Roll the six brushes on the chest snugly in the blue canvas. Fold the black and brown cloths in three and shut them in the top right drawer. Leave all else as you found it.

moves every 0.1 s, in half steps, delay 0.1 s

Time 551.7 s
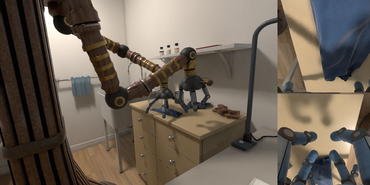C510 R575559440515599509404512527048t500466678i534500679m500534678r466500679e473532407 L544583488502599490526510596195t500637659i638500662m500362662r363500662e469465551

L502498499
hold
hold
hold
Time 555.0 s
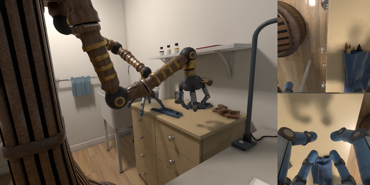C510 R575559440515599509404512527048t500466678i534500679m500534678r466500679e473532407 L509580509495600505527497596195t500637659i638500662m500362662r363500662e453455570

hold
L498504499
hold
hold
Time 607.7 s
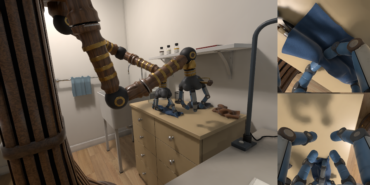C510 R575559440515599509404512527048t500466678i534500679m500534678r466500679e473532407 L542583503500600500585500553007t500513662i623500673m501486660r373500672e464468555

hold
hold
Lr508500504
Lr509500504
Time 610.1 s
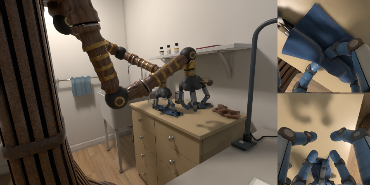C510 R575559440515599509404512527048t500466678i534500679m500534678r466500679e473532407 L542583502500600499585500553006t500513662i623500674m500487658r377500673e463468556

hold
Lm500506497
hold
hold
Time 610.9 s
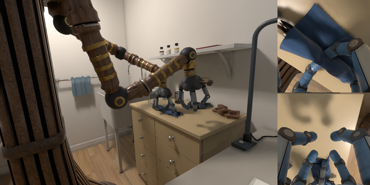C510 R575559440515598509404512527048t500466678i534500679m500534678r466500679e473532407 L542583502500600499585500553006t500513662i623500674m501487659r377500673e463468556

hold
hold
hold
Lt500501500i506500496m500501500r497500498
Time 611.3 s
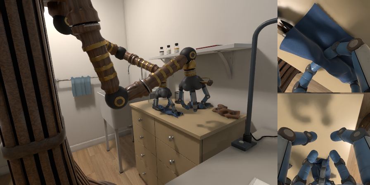C510 R575559440515598509404512527048t500466678i534500679m500534678r466500679e473532407 L542583502500600499585500553006t500513662i623500674m501487659r377500673e463468556

Lt500501500i508500496
Lt500499500i508500496
Lt500498499i507500495r497500498
Li503500498r497500498
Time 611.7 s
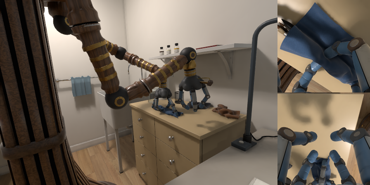C510 R575559440515599509404512527048t500466678i534500679m500534678r466500679e473532407 L542584502500600499585500553008t500514663i631500669m501487659r373500671e463468555

Li503500498
Li504500497r497500498
Lr497500498
hold
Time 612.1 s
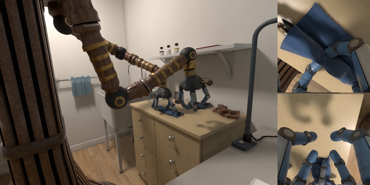C510 R575559440515599509404512527048t500466678i534500679m500534678r466500679e473532407 L542584502500600500585500553008t500514663i635500666m501487659r369500668e464468555

Li504500497r498500498
Lr498500498
Lr497500498
Lr496500497
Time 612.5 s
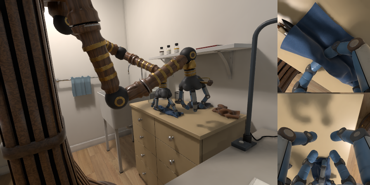C510 R575559440515599509404512527048t500466678i534500679m500534678r466500679e473532407 L542584502500600500585500553008t500514663i639500663m501487659r366500666e464468555

Li501500499r496500497
L498498499
L498494499r497500497
L498490499r497500497
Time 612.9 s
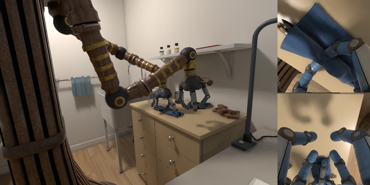C510 R575559440515599509404512527048t500466678i534500679m500534678r466500679e473532407 L542583503500600500585500553008t500514663i639500662m501487659r363500663e464468555

L499488498r497500497
L499486498m500500499
L498486499
L498488499
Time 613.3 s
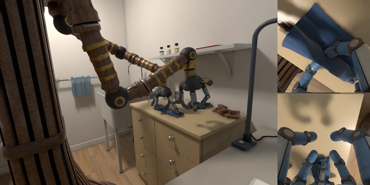C510 R575559440515599509404512527048t500466678i534500679m500534678r466500679e473532407 L542581502500600500585500553008t500514663i639500662m501486659r361500661e463467556

L498488499
L498490499m500501500
L498492499
L498496499
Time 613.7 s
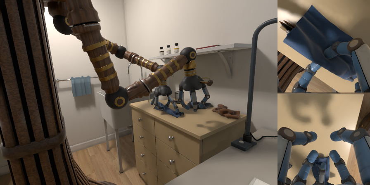C510 R575559440515599509404512527048t500466678i534500679m500534678r466500679e473532407 L542579502500600500585500553008t500514663i639500662m501486660r361500661e463466557

hold
hold
hold
hold
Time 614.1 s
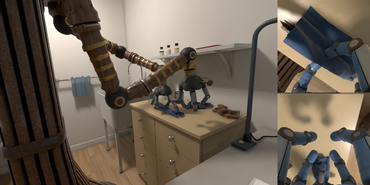C510 R575559440515599509404512527048t500466678i534500679m500534678r466500679e473532407 L542579502500600500585500553008t500514663i639500662m501486660r361500661e463466557

hold
hold
hold
hold
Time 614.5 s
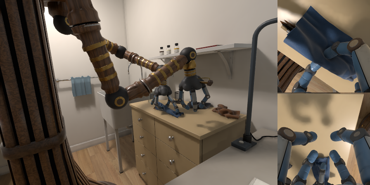C510 R575559440515599509404512527048t500466678i534500679m500534678r466500679e473532407 L542579502500600500585500553008t500514663i639500662m501486660r361500661e463466557

hold
hold
hold
L496498499501500498500
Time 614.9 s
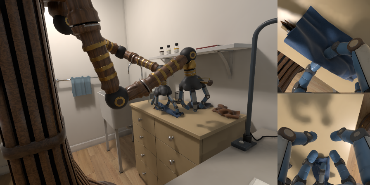C510 R575559440515599509404512527048t500466678i534500679m500534678r466500679e473532407 L542579502500600500585500553008t500514663i639500662m501486660r361500661e463466557

L494498498503500497500
L493498496504500495500
L491496495504500495500
L491496495504500493500
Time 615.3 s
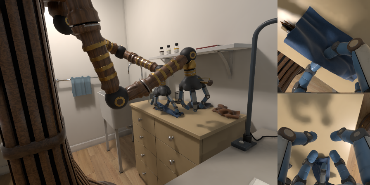C510 R575559440515599509404512527048t500466678i534500679m500534678r466500679e473532407 L541579502503600502585496553008t500514663i639500662m501486660r361500661e462466558

L490498493505500491500e499494504
L486500492505500491500
L486498492507500492500
L486498492507500492500
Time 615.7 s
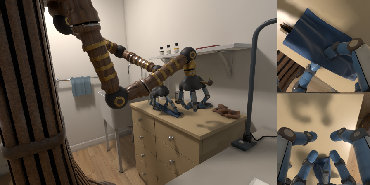C510 R575559440515599509404512527048t500466678i534500679m500534678r466500679e473532407 L538579500510599507584487553008t500514663i639500662m501486660r361500661e461464559

L486500492505502491500
L485502494505502491500
L486502492505500491500
L484504491506500493500
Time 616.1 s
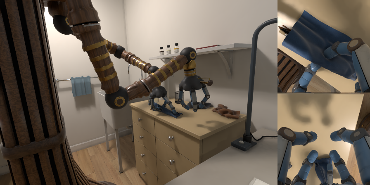C510 R575559440515599509404512527048t500466678i534500679m500534678r466500679e473532407 L536580499517598510583480552008t500514663i639500662m501486660r361500661e460465560

L484506491506500493500
L486506490505500491500
L488504492504500493500
L489502495504500495500
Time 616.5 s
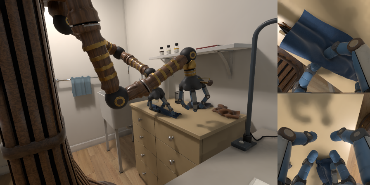C510 R575559440515599509404512527048t500466678i534500679m500534678r466500679e473532407 L533581498522597514582474551008t500514663i639500662m501486660r361500661e459467560

L493502496
L495502496501500498500
hold
hold
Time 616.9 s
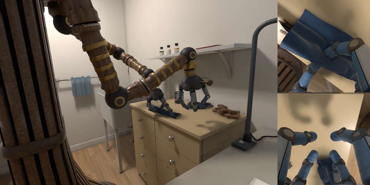C510 R575559440515599509404512527048t500466678i534500679m500534678r466500679e473532407 L533581497523596514582473551008t500514663i639500662m501486660r361500661e458468560

L498498499
hold
hold
hold
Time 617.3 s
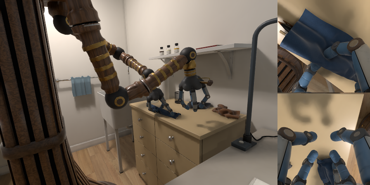C510 R575559440515599509404512527048t500466678i534500679m500534678r466500679e473532407 L533581497523596514582473551008t500514663i639500662m501486660r361500661e458468560

L500496500499500502500
L504496501496500505500
L507496504495500509500
L508496507495500511500
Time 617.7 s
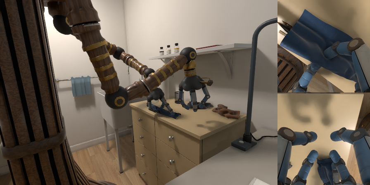C510 R575559440515599509404512527048t500466678i534500679m500534678r466500679e473532407 L533581498519597512583477551008t500514663i639500662m501486660r361500661e459467560

L509496505492500512500
L507496504492500512500
L505498504492500512500e512492493
L505500504492500512500
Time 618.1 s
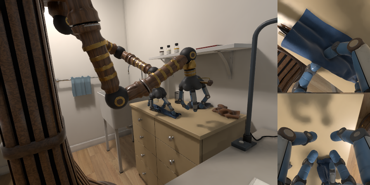C510 R575559440515599509404512527048t500466678i534500679m500534678r466500679e473532407 L535581499510599507584488552008t500514663i639500662m501486660r361500661e461465559

L505500504492500512500
L504500501492500512500
L504500501493500510500
L502502501496500507500
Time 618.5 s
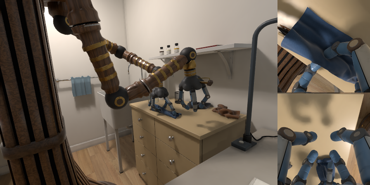C510 R575559440515599509404512527048t500466678i534500679m500534678r466500679e473532407 L536581499501600501585498552008t500514663i639500662m501486660r361500661e462466558

hold
Li501500499
hold
Li502500498
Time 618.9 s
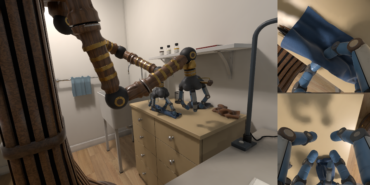C510 R575559440515599509404512527048t500466678i534500679m500534678r466500679e473532407 L536582499500600500585500552008t500514663i640500662m501486660r361500661e463466557

hold
Lt500509500i504500498m499492503r493500497
Lt500516500i503500499m499484504
Lt500515500i503500498
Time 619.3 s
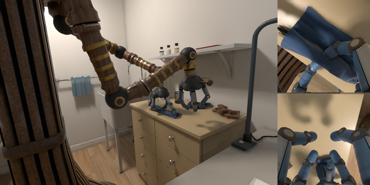C510 R575559440515599509404512527048t500466678i534500679m500534678r466500679e473532407 L536582499500600500585500552022t500522663i645500659m500480662r354500657e463466557

Lt500506500m500493501
Lr499500499
Lt500498500i501500499
hold
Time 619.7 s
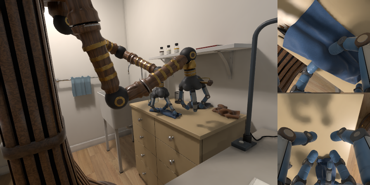C510 R575559440515599509404512527048t500466678i534500679m500534678r466500679e473532407 L536582499500600500585500552035t500527663i646500658m500472663r356500659e463466557

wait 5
L498494499
L498488501
L498482501
L496478501
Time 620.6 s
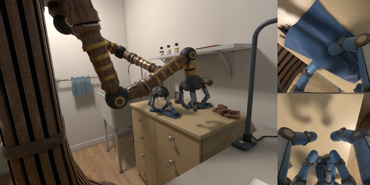C510 R575559440515599509404512527048t500466678i534500679m500534678r466500679e473532407 L536579500500600501585500552035t500527663i646500658m500472663r356500659e462465558

L495476503
L494478505498500501500
L496478507497500503500
L497478510496500505500
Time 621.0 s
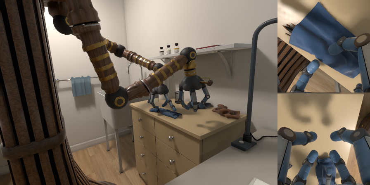C510 R575559440515599509404512527048t500466678i534500679m500534678r466500679e473532407 L535574501499600499585502552035t500527663i646500658m500472663r356500659e461463560

L499478512496500507500
L499480512496500507500e503486503
L497486510498500506500m500501500
L496490507
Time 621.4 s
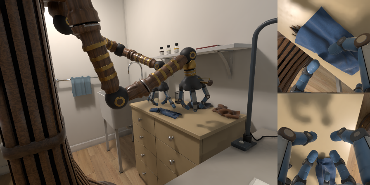C510 R575559440515599509404512527048t500466678i534500679m500534678r466500679e473532407 L535571503494600497585507552035t500527663i646500658m500473663r356500659e461460562

L497494503499500502500
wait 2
Lt500500501
Lt500510508m500490507
Lt500529516m500464518
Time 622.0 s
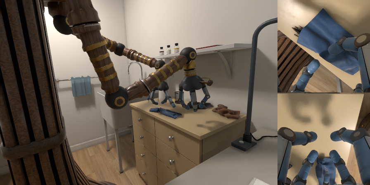C510 R575559440515599509404512527048t500466678i534500679m500534678r466500679e473532407 L535571504494600496585507552035t500527663i646500658m500473663r356500659e461460562

Lt500558517m500440518
Lt500568508m500436508
Lt500550500m500450498
Lt500526496
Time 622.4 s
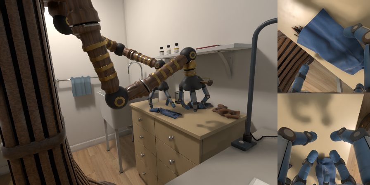C510 R575559440515599509404512527048t500466678i534500679m500534678r466500679e473532407 L535571504494600496585507552165t500594682i646500658m500409683r356500659e461460562

hold
Lt500503499
hold
L488498499
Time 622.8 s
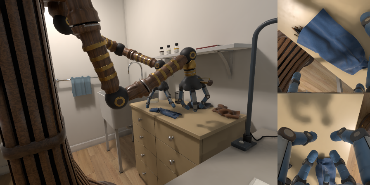C510 R575559440515599509404512527048t500466678i534500679m500534678r466500679e473532407 L535571504494600496585507552195t500610679i646500658m500391679r356500659e461460562

L472498496
L458500494500502500500
L447504495499504502500
L450506494
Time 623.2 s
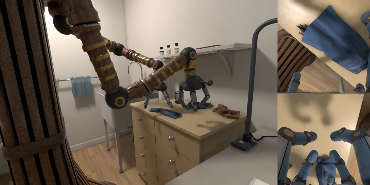C510 R575559440515599509404512527048t500466678i534500679m500534678r466500679e473532407 L528571503494600497585507552195t500610679i646500658m500391679r356500659e457460565

L458510494499502502500
L470516495499502502500
L480524496e496510499
L488528499
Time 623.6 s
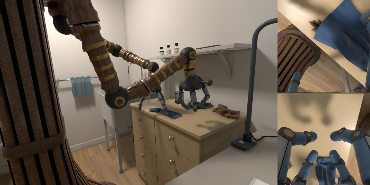C510 R575559440515599509404512527048t500466678i534500679m500534678r466500679e473532407 L520575502492600496586509550195t500610679i646500658m500391679r356500659e453462567

L494528500
L496518499
L498506499
hold
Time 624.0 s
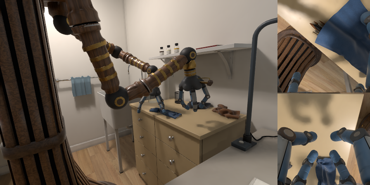C510 R575559440515599509404512527048t500466678i534500679m500534678r466500679e473532407 L519579502492600496586509550195t500610679i646500658m500391679r356500659e453464566

hold
L500500500
L504500501
L506498502
L507498504
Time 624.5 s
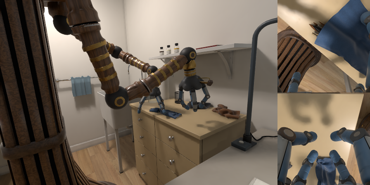C510 R575559440515599509404512527048t500466678i534500679m500534678r466500679e473532407 L520579503492600496586509550195t500610679i646500658m500391679r356500659e454464566

L509498505
L509498505
L509498505
L509498505
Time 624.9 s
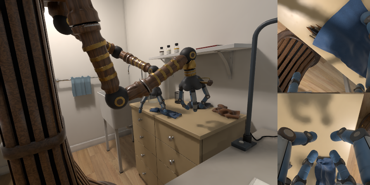C510 R575559440515599509404512527048t500466678i534500679m500534678r466500679e473532407 L522579504492600496586509550195t500610679i646500658m500391679r356500659e454464565

L510498503
L508500502
L505500504
L503498503
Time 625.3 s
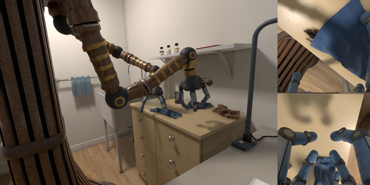C510 R575559440515599509404512527048t500466678i534500679m500534678r466500679e473532407 L525579505492600496586509550195t500610679i646500658m500391679r356500659e455464565

L502498501
hold
hold
hold
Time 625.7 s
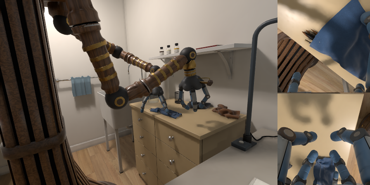C510 R575559440515599509404512527048t500466678i534500679m500534678r466500679e473532407 L525579505492600496586509550195t500610679i646500658m500391679r356500659e455464565

L500498500
L502500501
L503500503
L505498504
L507498504
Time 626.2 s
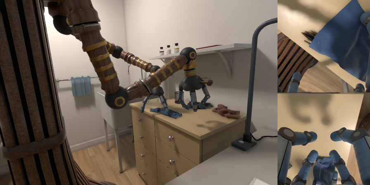C510 R575559440515599509404512527048t500466678i534500679m500534678r466500679e473532407 L526579506492600496586509550195t500610679i646500658m500391679r356500659e455464564

L508498502
L507498504
L505498504
L505498504
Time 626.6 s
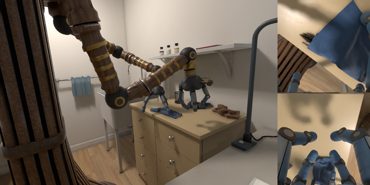C510 R575559440515599509404512527048t500466678i534500679m500534678r466500679e473532407 L528579507492600496586509550195t500610679i646500658m500391679r356500659e456464564

L506500502e508496494
L506500502
L504498501
L500498500
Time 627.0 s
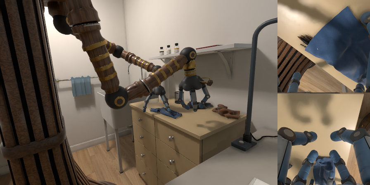C510 R575559440515599509404512527048t500466678i534500679m500534678r466500679e473532407 L529579508492600496586509550195t500610679i646500658m500391679r356500659e457464563

hold
hold
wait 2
L494486498
L490474499
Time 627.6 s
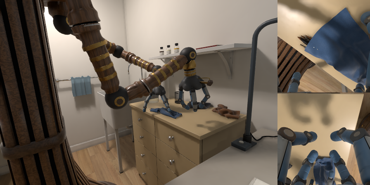C510 R575559440515599509404512527048t500466678i534500679m500534678r466500679e473532407 L529578508492600496586509550195t500610679i646500658m500391679r356500659e457463564

L488466499
L488464499
L488466499
L488472499
